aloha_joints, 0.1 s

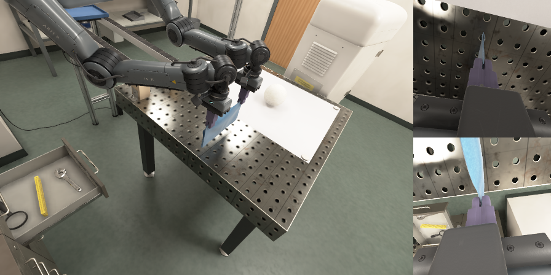R joints 31 -14 -10 72 -23 -107 -38, 565 -44 948, 0 0 -100, 97 -25 0, 3. L joints 40 -3 -18 61 44 -104 49, 622 172 948, 0 0 -100, 97 -25 0, 3. Torso joints 514. Base. Camera 701 -565 1425, -18 68 -72, 90 41 16
[0.707, -0.051, -0.321, 1.057, 0.761, -1.816, 0.849, 0.03, 0.538, -0.238, -0.178, 1.264, -0.399, -1.861, -0.657, 0.03, 0.514, 0.000, 0.000, 0.000]

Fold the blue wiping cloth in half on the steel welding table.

[0.676, -0.035, -0.338, 1.103, 0.773, -1.833, 0.848, 0.06, 0.507, -0.231, -0.208, 1.300, -0.346, -1.863, -0.690, 0.00, 0.513, 0.000, 0.000, 0.000]
